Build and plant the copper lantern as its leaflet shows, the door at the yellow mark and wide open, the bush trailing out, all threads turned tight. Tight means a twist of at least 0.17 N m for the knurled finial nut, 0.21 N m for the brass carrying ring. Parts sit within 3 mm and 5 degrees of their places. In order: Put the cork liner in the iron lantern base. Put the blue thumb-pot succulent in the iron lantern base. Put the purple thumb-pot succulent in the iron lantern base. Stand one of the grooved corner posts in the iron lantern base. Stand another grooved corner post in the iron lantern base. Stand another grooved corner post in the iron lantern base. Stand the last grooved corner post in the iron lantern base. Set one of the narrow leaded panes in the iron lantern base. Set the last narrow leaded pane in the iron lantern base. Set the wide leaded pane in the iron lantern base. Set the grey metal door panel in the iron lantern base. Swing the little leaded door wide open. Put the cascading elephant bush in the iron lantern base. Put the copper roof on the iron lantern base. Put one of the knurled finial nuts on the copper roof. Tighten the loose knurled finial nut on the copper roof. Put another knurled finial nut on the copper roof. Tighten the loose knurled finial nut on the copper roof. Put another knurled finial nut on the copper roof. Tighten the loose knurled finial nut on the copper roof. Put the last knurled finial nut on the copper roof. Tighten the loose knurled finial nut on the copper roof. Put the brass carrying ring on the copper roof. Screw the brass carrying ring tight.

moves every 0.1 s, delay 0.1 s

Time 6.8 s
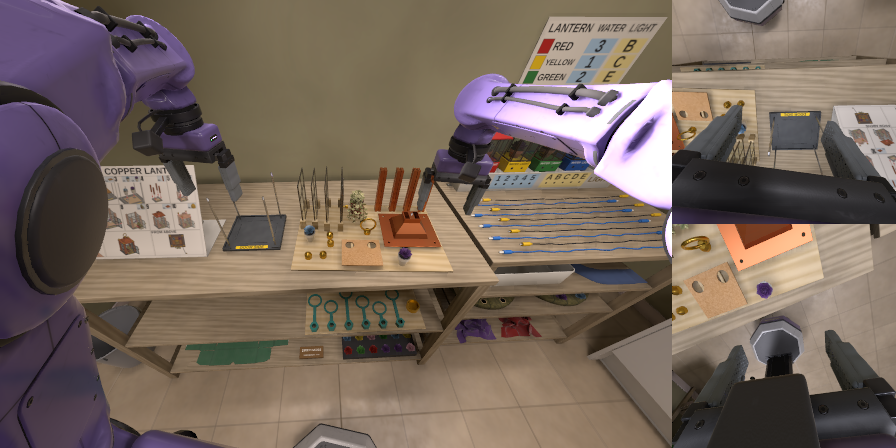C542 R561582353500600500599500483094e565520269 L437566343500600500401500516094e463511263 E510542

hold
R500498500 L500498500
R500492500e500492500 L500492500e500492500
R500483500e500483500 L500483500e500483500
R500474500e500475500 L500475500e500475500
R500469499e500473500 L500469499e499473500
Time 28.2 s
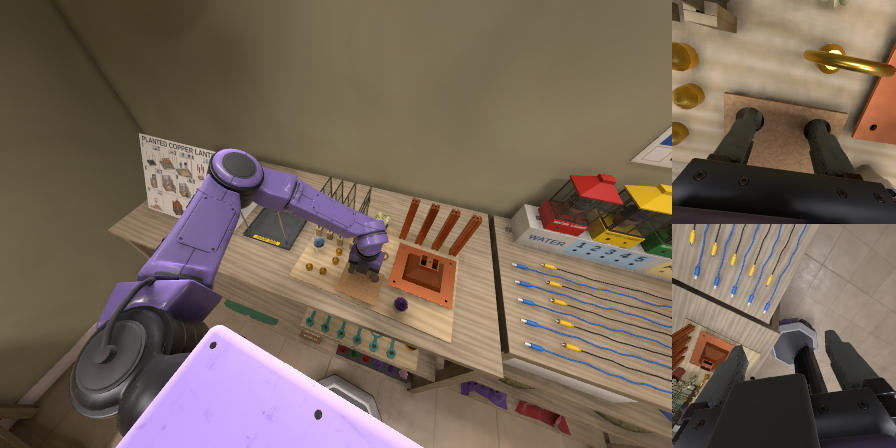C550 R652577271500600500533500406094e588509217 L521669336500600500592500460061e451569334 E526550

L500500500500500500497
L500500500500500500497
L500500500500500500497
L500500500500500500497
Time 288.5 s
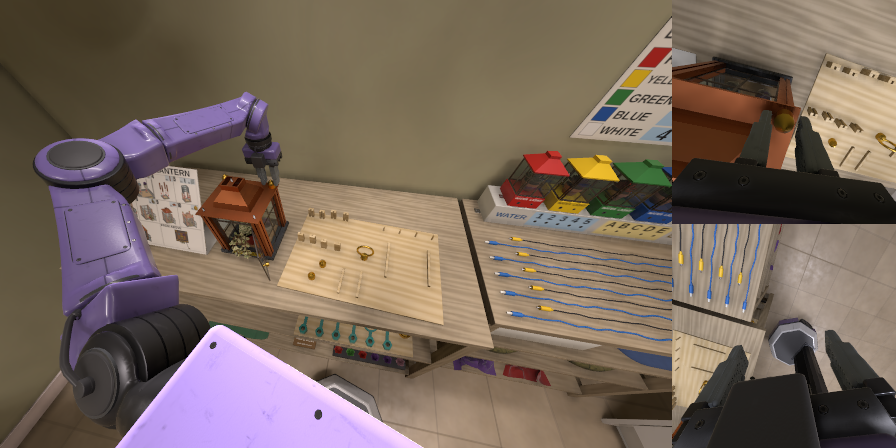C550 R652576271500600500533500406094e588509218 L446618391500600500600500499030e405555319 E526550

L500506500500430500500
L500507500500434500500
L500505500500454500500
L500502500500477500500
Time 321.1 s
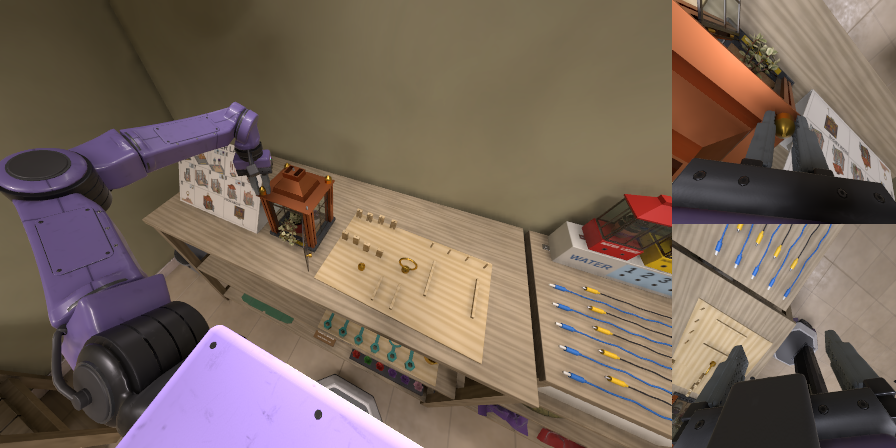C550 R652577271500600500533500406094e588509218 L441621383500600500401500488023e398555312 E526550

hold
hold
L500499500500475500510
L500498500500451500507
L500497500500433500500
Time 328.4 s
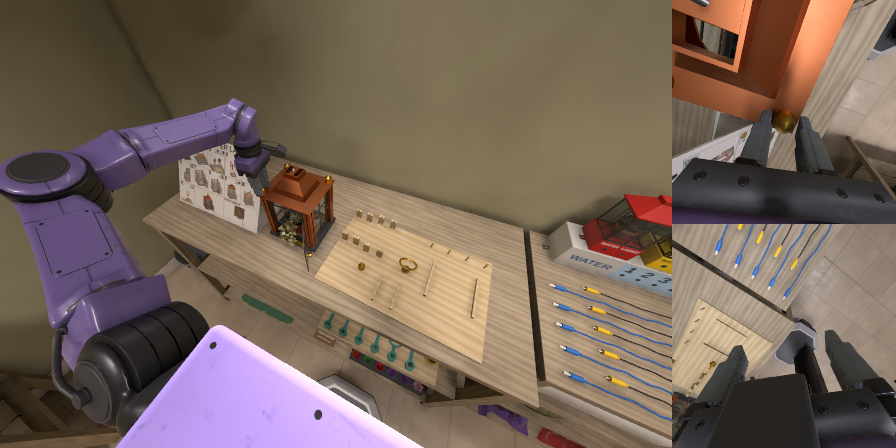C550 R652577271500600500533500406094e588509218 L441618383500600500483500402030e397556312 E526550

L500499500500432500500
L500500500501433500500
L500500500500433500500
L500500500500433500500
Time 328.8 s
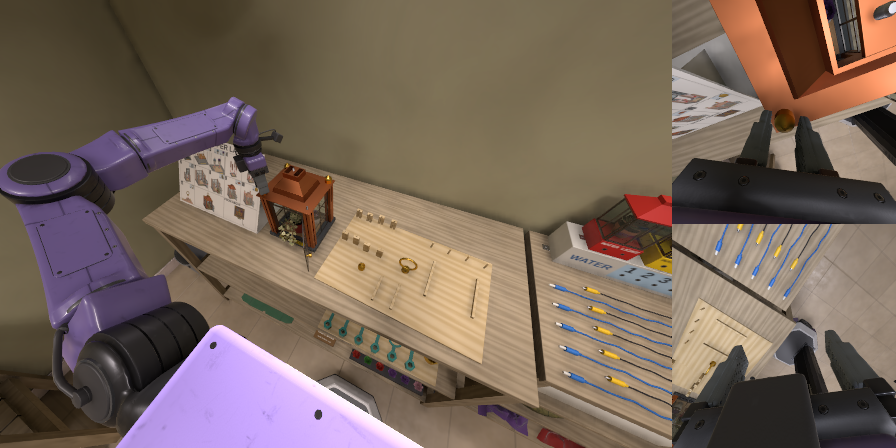C550 R652577271500600500533500406094e588509218 L441618383500600500562500421030e397557312 E526550

L500500500500432500500
L500500500500432500500
L500500500500432500500
L500499500500432500500e498507500
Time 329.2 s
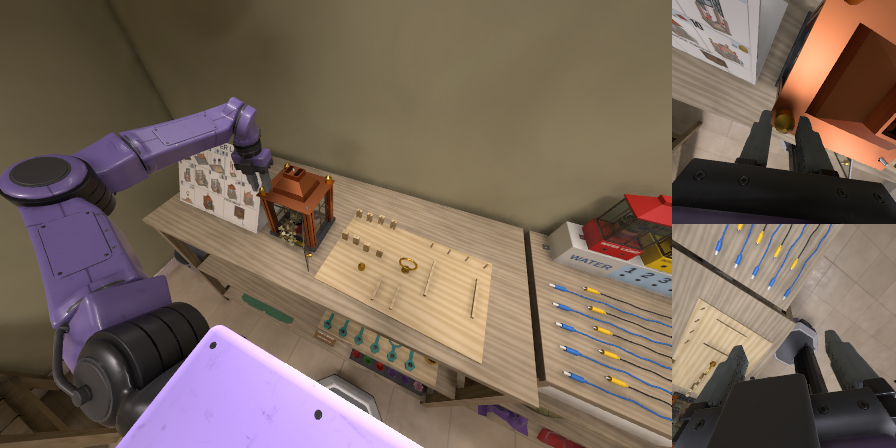C550 R652577271500600500533500406094e588509218 L441618383500600500600500493030e397558312 E526550

L500500500500432500500
L500500500500432500500
L500500499500433500500
L500499499500433500500
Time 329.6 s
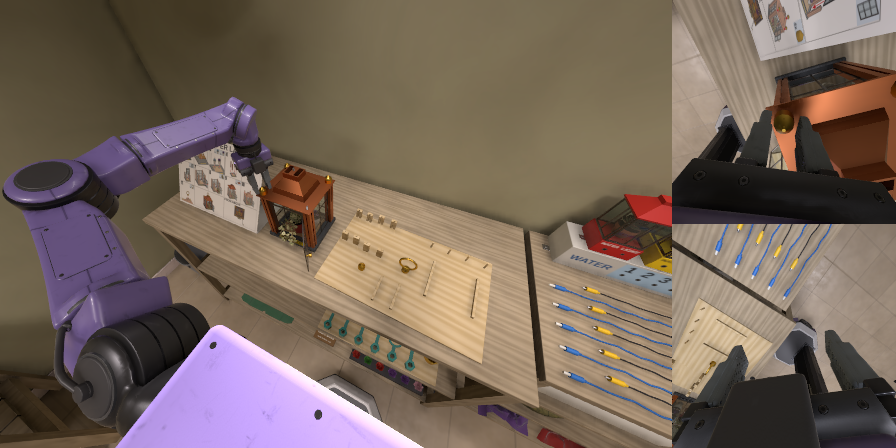C550 R652577271500600500533500406094e588509218 L441618384500600500572500570030e396560312 E526550

L500500499500432500500
L500500500500432500500
L500500500500432500500
L500502500500433500500
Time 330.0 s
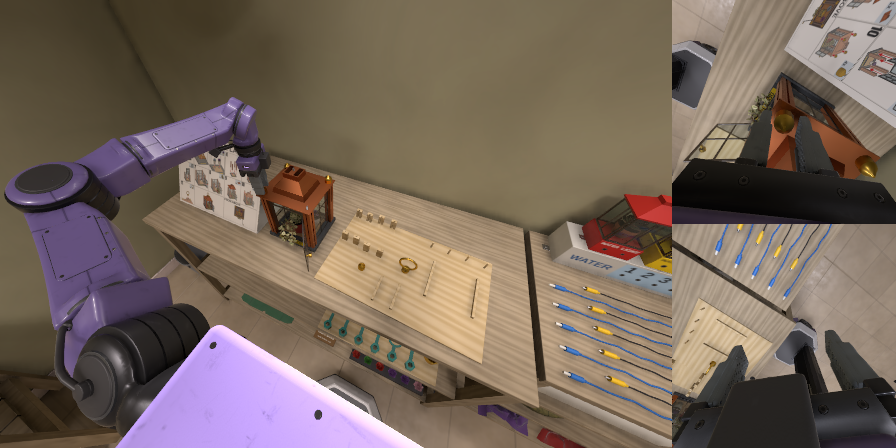C550 R652577271500600500533500406094e588509218 L441618383500600500497500600030e396561312 E526550

L500504500499432500500
L500506500500432500500
L500506500500436500500
L500505500500456500500
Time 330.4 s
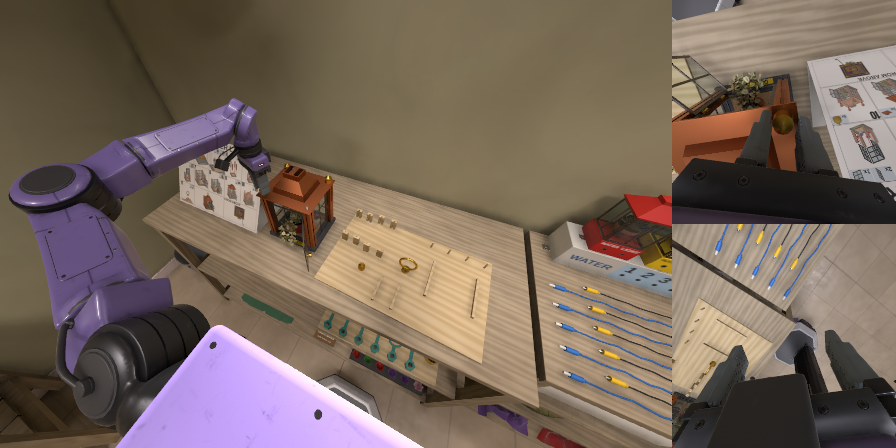C550 R652577271500600500533500406094e588509218 L441619384500600500423500564030e396562313 E526550

L501502500500478499500
hold
hold
hold
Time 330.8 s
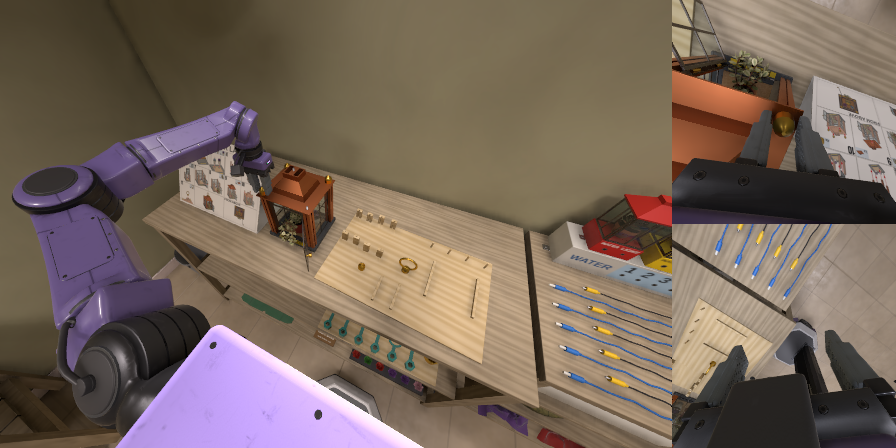C550 R652577271500600500533500406094e588509218 L441620383500600500405500530030e396562313 E526550

L500500500500523500470
L499500500500547500500
L500500500500564500500
L499500500500567500500
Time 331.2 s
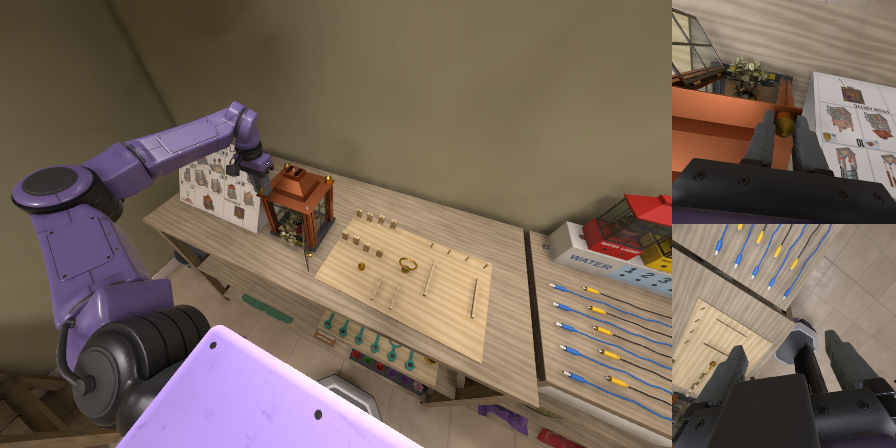C550 R652577271500600500533500406094e588509218 L441620383500600500414500552024e396562313 E526550

L499500500500567500500
L499500500501568500500
L499500500501568500500
L499500501501568500500
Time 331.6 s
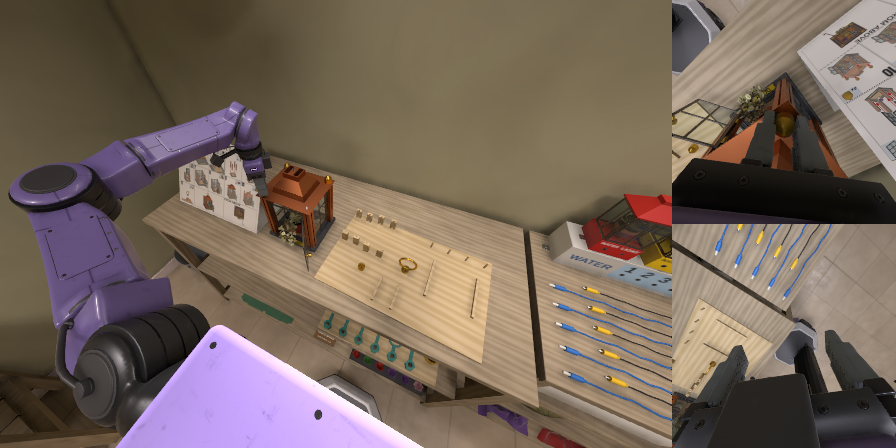C550 R652577271500600500533500406094e588509218 L441620383500600500480500598024e396561313 E526550

L499500501501568500500
L499500501501568500500
L499500501501568500500
L499500501501567500500
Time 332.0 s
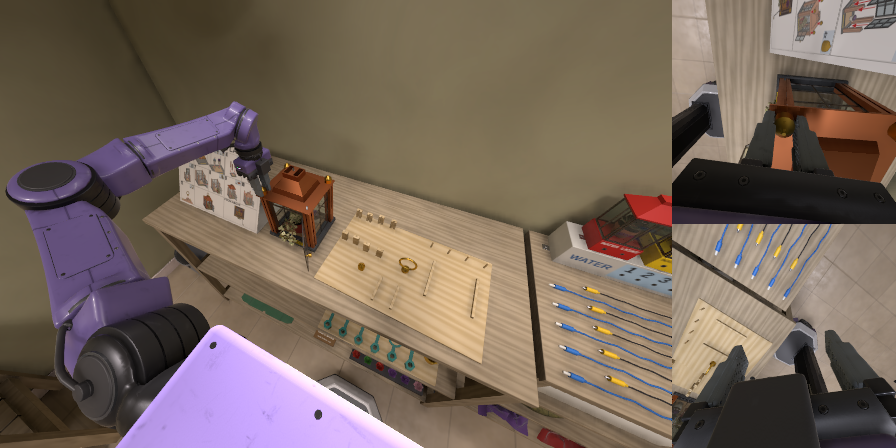C550 R652577271500600500533500406094e588509218 L441620383500600499560500580024e396560313 E526550

L499500501501568500500
L500500501501568500500
L500500501501568500500
L500500501500568500500
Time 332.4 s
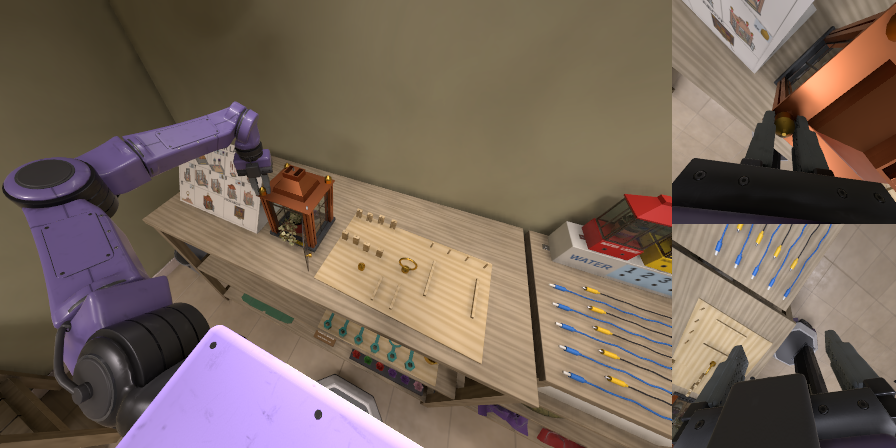C550 R652577271500600500533500406094e588509218 L441620383500600500600500509024e397559313 E526550

L500500501500568500500
L500500501500568500500
L500500501500567500500
L500500501500567500500
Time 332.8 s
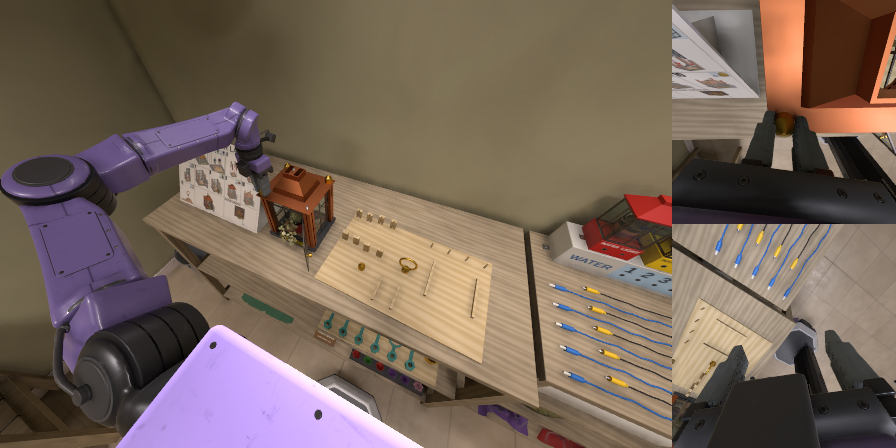C550 R652577271500600500533500406094e588509218 L441620383500600500573500432024e397558313 E526550

L500500501500568500500
L500500501500568500500
L500500500500568500500
L500500500500568500500
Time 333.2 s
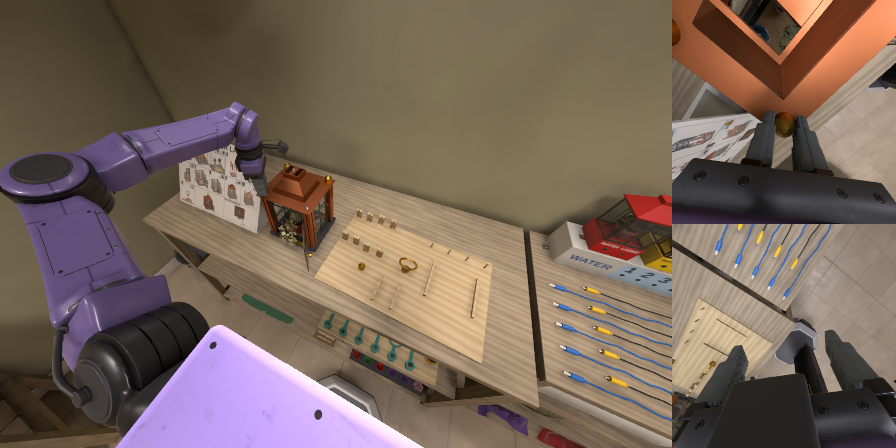C550 R652576271500600500533500406094e588509218 L441620384500600500499500400024e397556313 E526550

L500500500500568500500e500500500
L500500500500568500500
L500500500500568500500
L500500500500564500500
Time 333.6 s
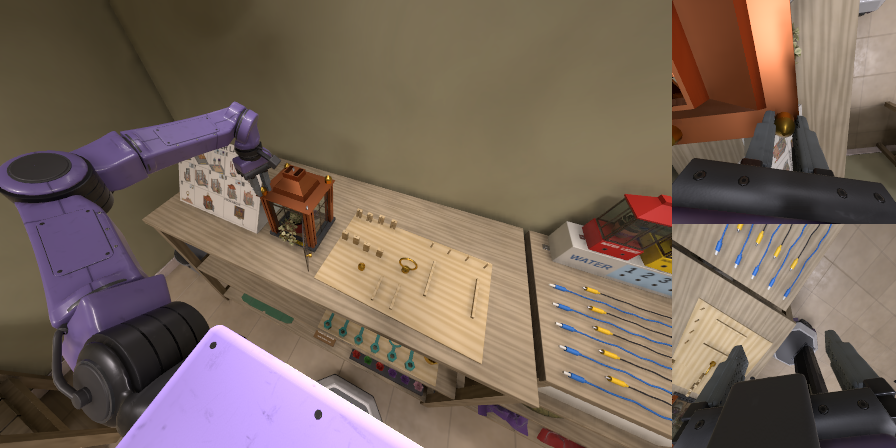C550 R652576271500600500533500406094e588509218 L441620383500600500425500434024e397556312 E526550

L500500500500544500500
L500499500500522500500
hold
hold
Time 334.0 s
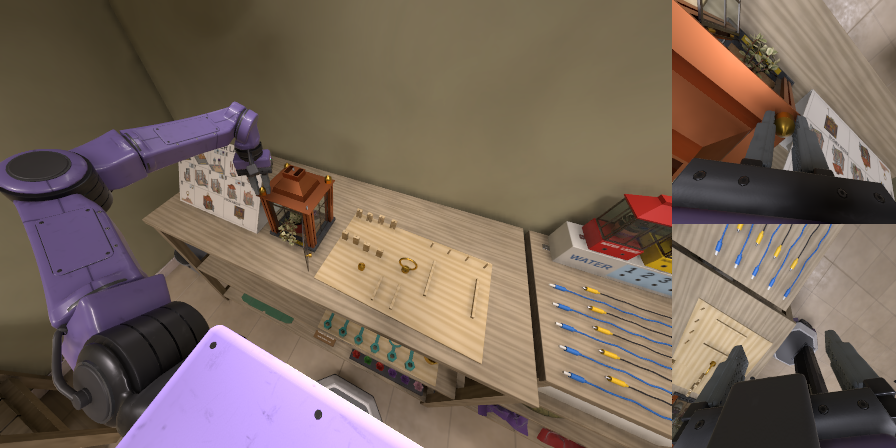C550 R652576271500600500533500406094e588509218 L441620383500600500401500488024e398555312 E526550

hold
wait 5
L500497499500477500510
L500497499500455500506
L500497499500438500500
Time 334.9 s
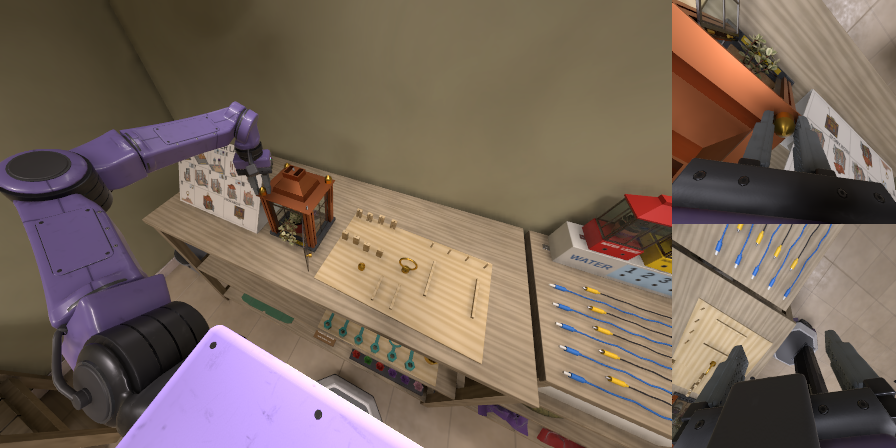C550 R652576271500600500533500406094e588509218 L441620383500600500402500483034e398555312 E526550

L500498500500435500500
L500497500500434500500
L499496500500433500500
L499496500500433500500
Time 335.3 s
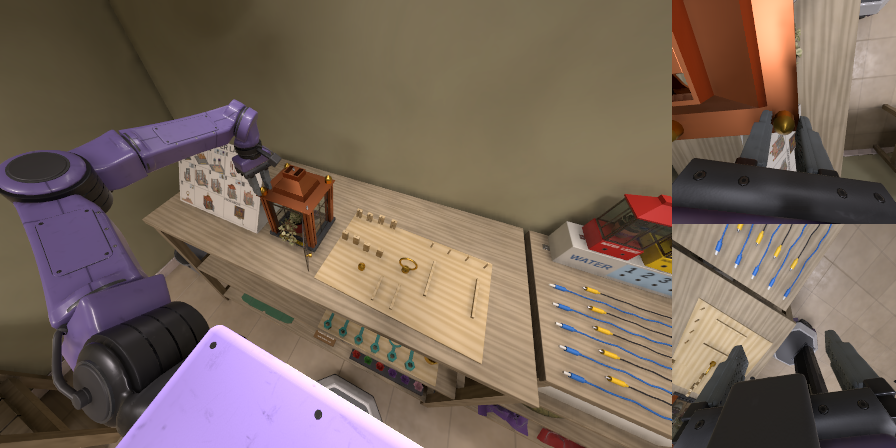C550 R652576271500600500533500406094e588509218 L441619383500600500442500418030e397556312 E526550

L499497500500433500500
L500498499500434500500
L500499499500434499500
L500499500500434499500
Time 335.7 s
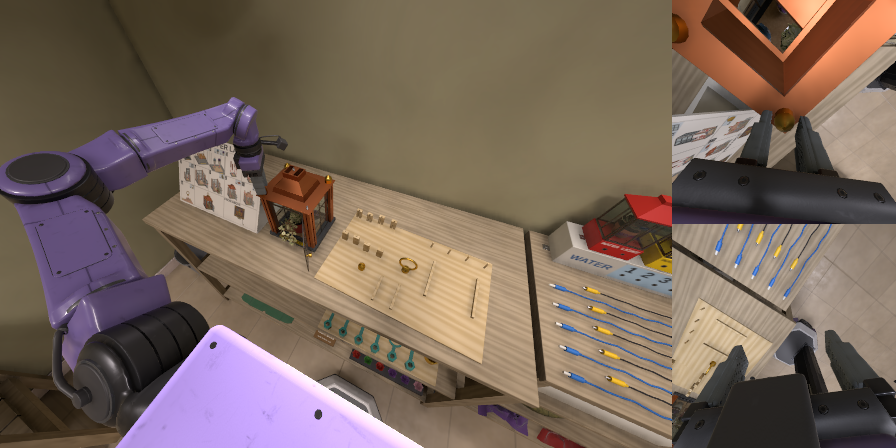C550 R652576271500600500533500406094e588509218 L441618383500600500521500402030e397556312 E526550

L500500500500434500500
L500500500500434500500
L500500500500434500500
L500502500500434500500
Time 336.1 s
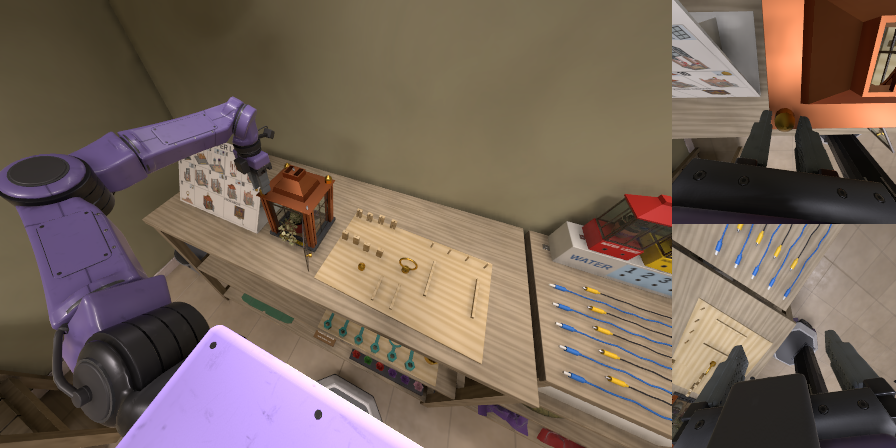C550 R652576271500600500533500406094e588509218 L441618383500600500585500448030e397557312 E526550

L501504500500434500500
L501506500500433500500
L500507500500437500500
L500505500500456500500
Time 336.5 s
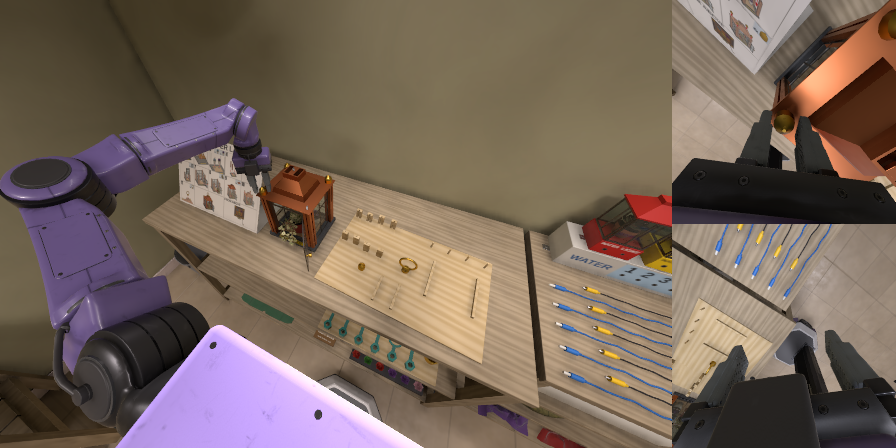C550 R652576271500600500533500406094e588509218 L441619383500600500596500527030e396558312 E526550

hold
L500500500500494500500
hold
hold
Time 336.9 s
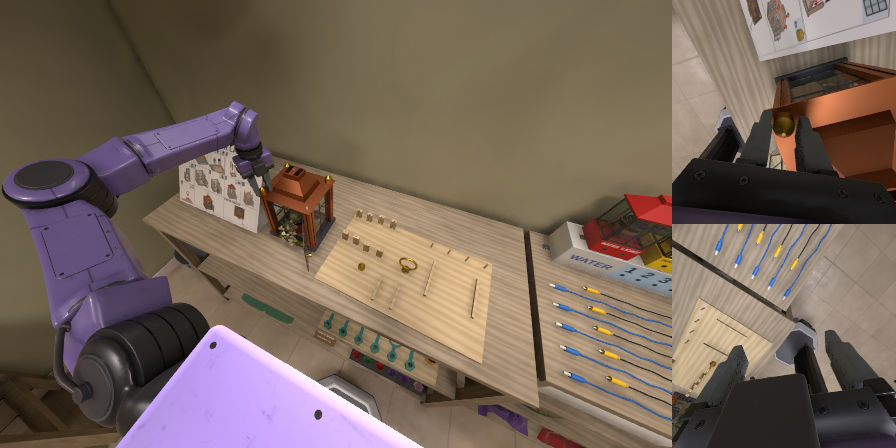C550 R652576271500600500533500406094e588509218 L441620383500600500579500562030e396559312 E526550

L500500500500525500470
L500500500500549500500
L500500500500567500500e500500500
L500500500500571500500
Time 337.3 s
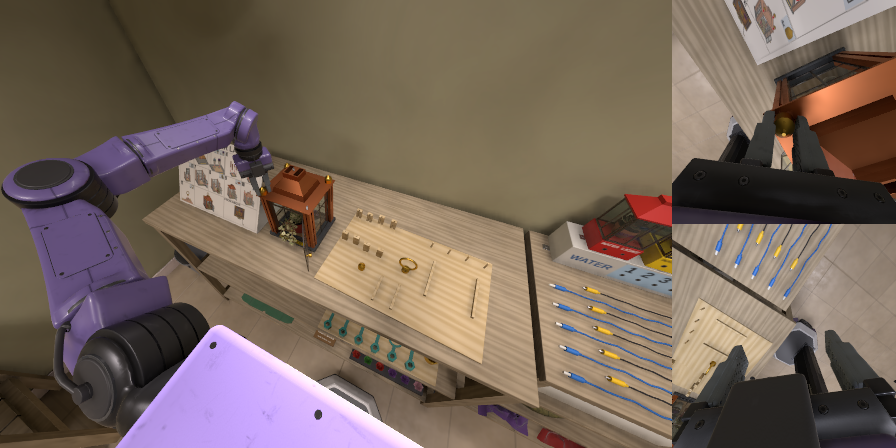C550 R652576271500600500533500406094e588509218 L441620383500600500592500540024e397559313 E526550

L500500500500571500500
L500500500500571500500
L500500500500571500500
L500500500500572500500
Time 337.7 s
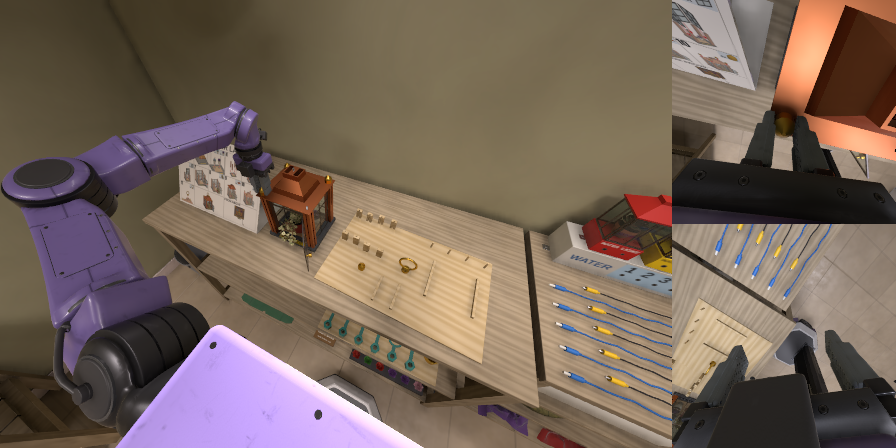C550 R652577271500600500533500406094e588509218 L441620384500600500590500455024e397558313 E526550

L500500500500572500500
L499500500500570500500
L499499500500560500500
L499499500500549500500
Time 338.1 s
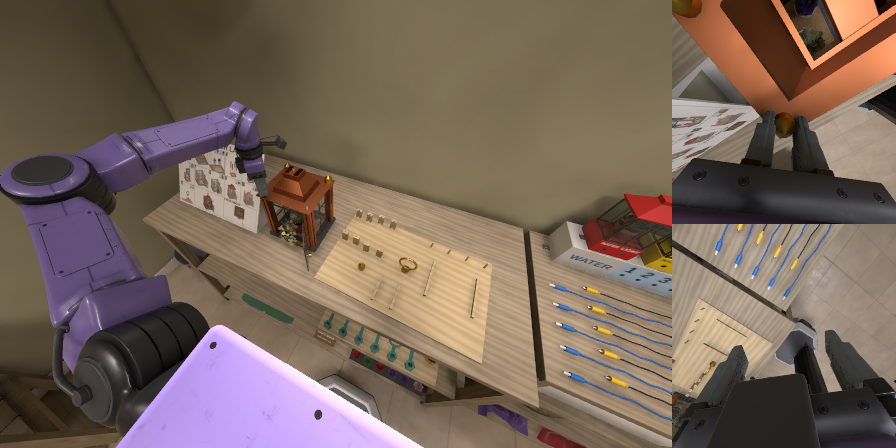C550 R652577271500600500533500406094e588509218 L441620383500600500523500403024e397557313 E526550

L499499500500537500500
L499499500500528500500
L499499500500516500500
hold
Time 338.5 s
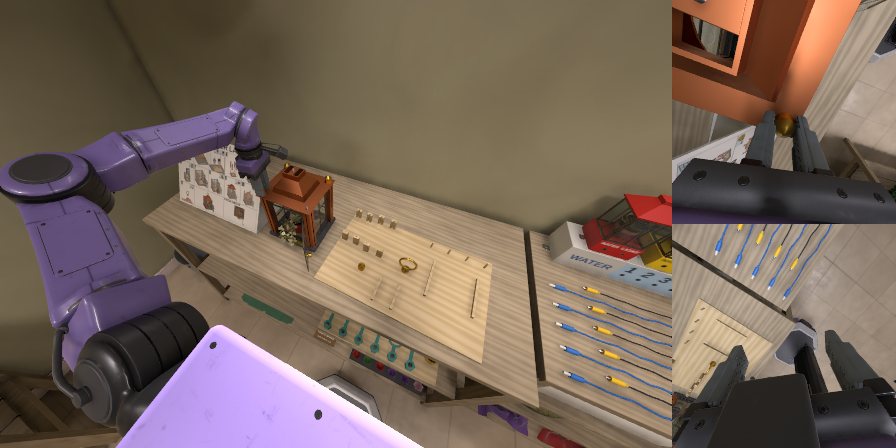C550 R652577271500600500533500406094e588509218 L441620383500600500471500404024e397556312 E526550

L499499500500502500500
hold
hold
L499499500500510500500
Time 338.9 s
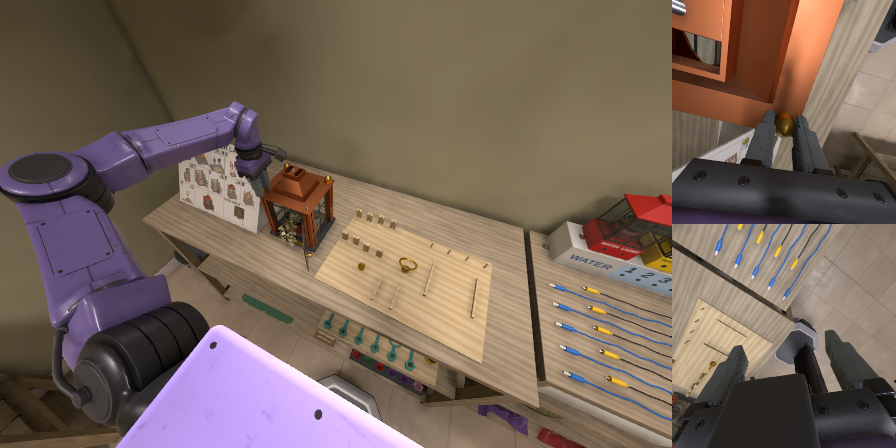C550 R652577271500600500533500406094e588509218 L441620383500600500464500407024e397556312 E526550

L499499500500521500500
L499499500500528500500
L499499500500528500500
L499499500501520500500
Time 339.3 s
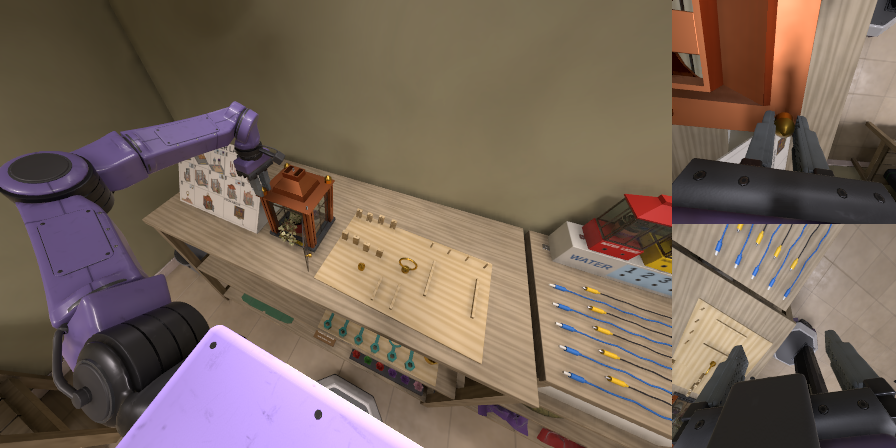C550 R652577271500600500533500406094e588509218 L441620383500600500447500415024e397556312 E526550

hold
L500499500
L500499500500501500500
hold
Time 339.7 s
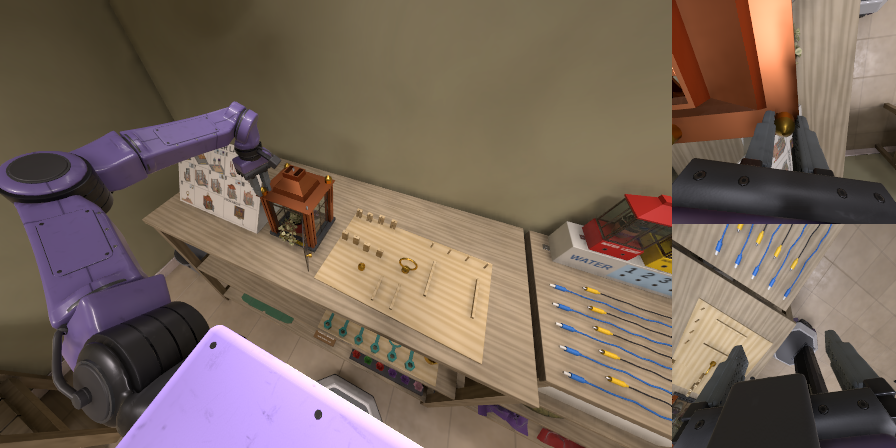C550 R652576271500600500533500406094e588509218 L441620383500600500433500426024e397556312 E526550

hold
L500499500500508500500
L500499500500516500500
L500499500500522500500
L500499499500521500500
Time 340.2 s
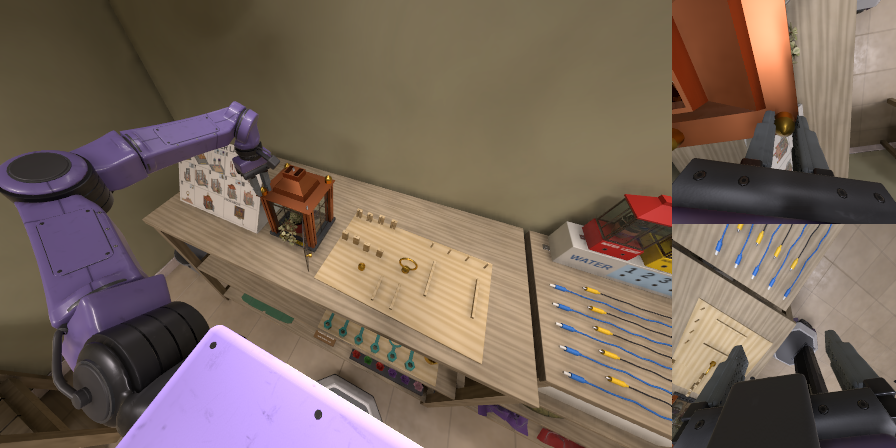C550 R652576271500600500533500406094e588509218 L441620383500600500427500432024e397556312 E526550

L500499499500515500500
hold
hold
hold
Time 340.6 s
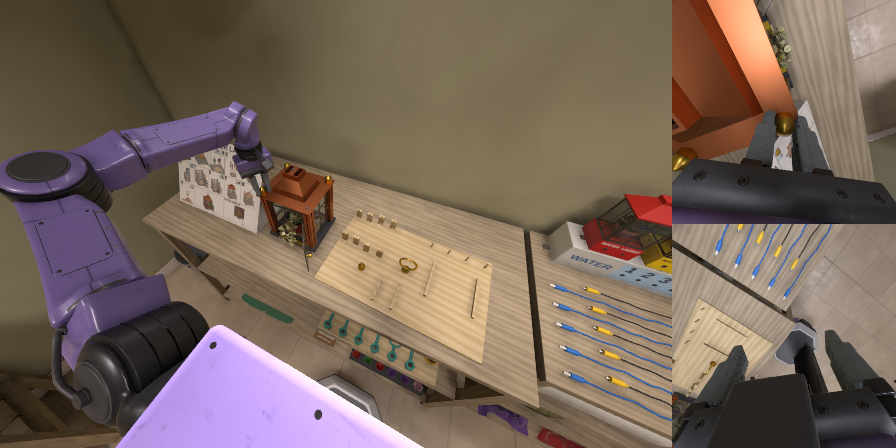C550 R652577271500600500533500406094e588509218 L441620383500600500415500447023e397555312 E526550

L500499499500508500500
L500499499500516500500
L500499500500522500500
L500499500500522500500
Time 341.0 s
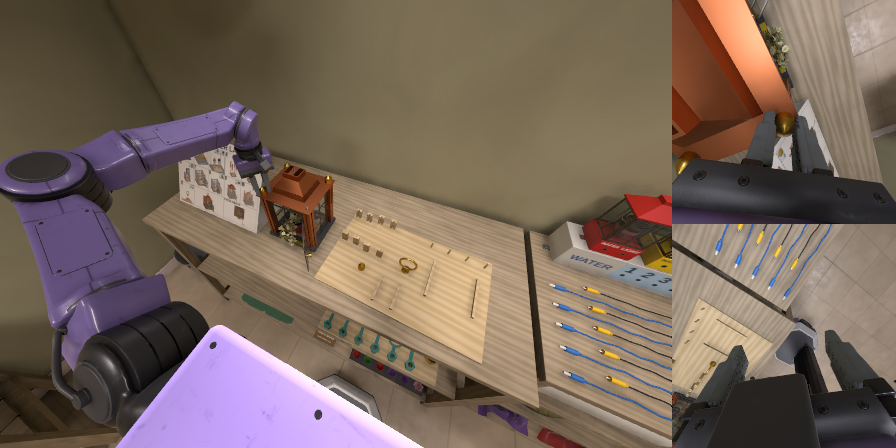C550 R652577271500600500533500406094e588509218 L441620383500600500411500454023e397555312 E526550

L500499500500516500500
hold
hold
hold
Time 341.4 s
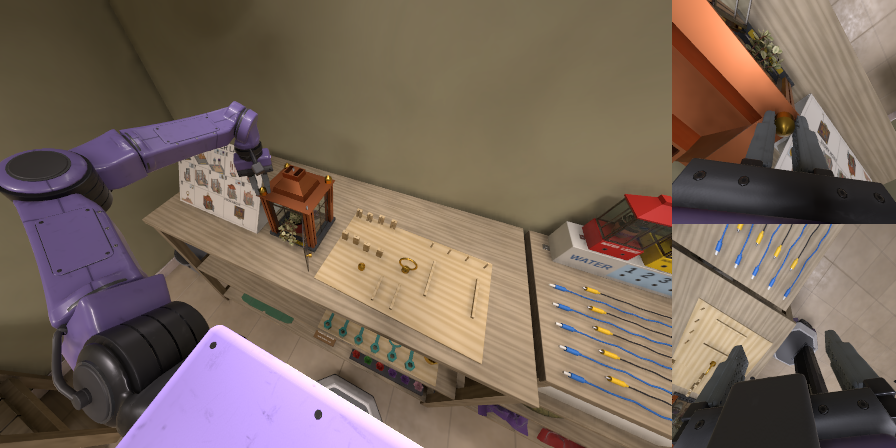C550 R652577271500600500533500406094e588509218 L441620383500600500404500472023e398555312 E526550

L500499499500501500522
hold
hold
L502500500
